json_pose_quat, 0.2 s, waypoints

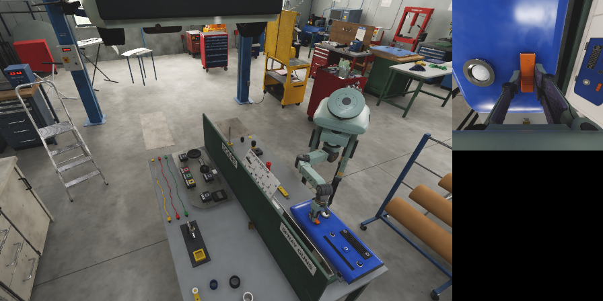R 844 30 107, 0 0 -100, 79 -62 0, 25. Base. Camera 1938 -22 1317, -71 -38 -59, -48 88 0
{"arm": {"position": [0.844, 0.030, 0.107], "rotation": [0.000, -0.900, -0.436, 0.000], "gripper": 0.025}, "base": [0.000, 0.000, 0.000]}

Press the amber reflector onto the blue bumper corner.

{"arm": {"position": [0.844, 0.029, 0.105], "rotation": [-0.004, -0.900, -0.436, 0.002], "gripper": 0.017}}
